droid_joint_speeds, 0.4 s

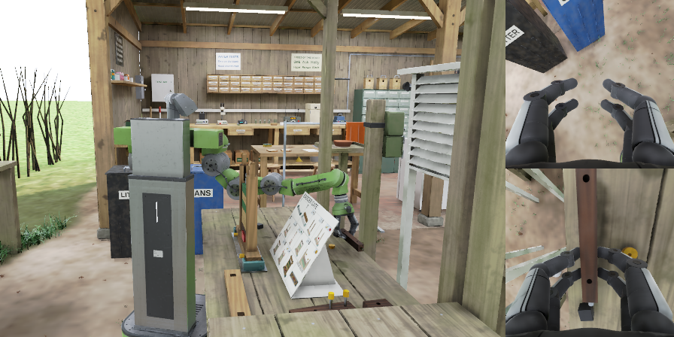R joints 97 48 42 15 137 114 -68, -23 -840 757, -13 -20 -97, -39 91 -13, 17, tips 19 -17 146, 18 16 146, -18 17 146, -18 -16 146. L joints 5 5 73 50 139 113 -146, 670 265 819, 56 12 -82, -14 -96 -23, 37, tips 18 27 147, 18 -26 146, -18 -26 146, -18 26 146. Torso joints 449. Base. Camera -1795 -797 1364, 96 21 -18, 22 -98 1

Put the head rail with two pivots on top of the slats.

[-0.06, -0.93, 1.10, 0.18, -0.33, 0.53, -0.28, 0.98, 0.000, 0.000, 0.000, 0.000, 0.000, 0.000, 0.000, 0.000, 0.000, 0.000, 0.000, 0.000, 0.00, 0.00, 0.00, 0.00, 0.00, 0.00, 0.00, 0.71, 0.000, 0.000, 0.000, 0.000, 0.000, 0.000, 0.000, 0.000, 0.000, 0.000, 0.000, 0.000, 0.000, 0.000, 0.000, 0.000]
